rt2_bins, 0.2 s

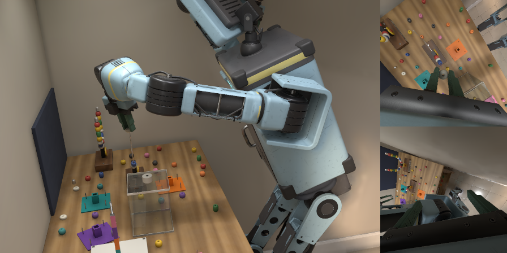R 31 -380 483, 35 0 -94, -77 -57 -28, 110. L 504 -35 256, -18 -19 -97, -73 68 0, 22. Base. Camera 388 1282 765, -7 -93 -37, -99 10 -6

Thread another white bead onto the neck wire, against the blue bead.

0 128 128 128 128 128 128 0 127 127 127 128 128 128 255 128 128 128
